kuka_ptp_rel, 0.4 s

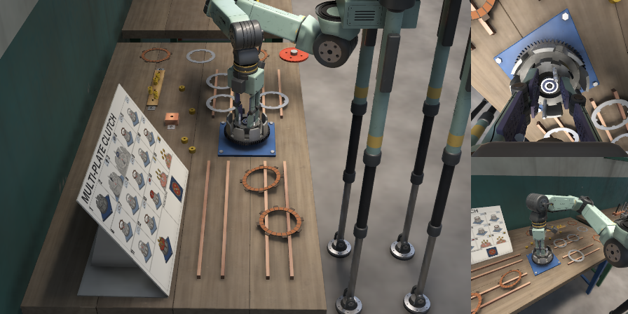R joints 23 101 -70 127 -69 99 -132, 489 239 84, 0 0 -100, 86 -52 0, 30. Torso joints 583. Base. Camera 490 1706 1052, 2 -80 -60, -100 -1 -1

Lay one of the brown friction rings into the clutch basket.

PTP_REL {A1 0.25, A2 2.47, A3 3.94, A4 -4.65, A5 3.61, A6 3.26, A7 -0.91}
GRIP(29.2)
